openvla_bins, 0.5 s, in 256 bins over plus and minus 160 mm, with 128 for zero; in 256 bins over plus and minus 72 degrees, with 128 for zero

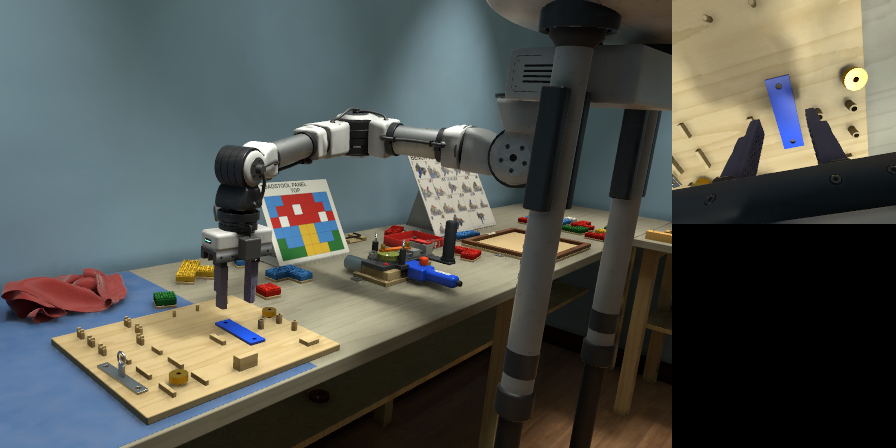R -170 125 942, -7 98 20, 71 -9 69, 45. Base. Camera 397, 7 -98 -20

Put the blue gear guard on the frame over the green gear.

125 153 133 128 128 128 105 128 128 128
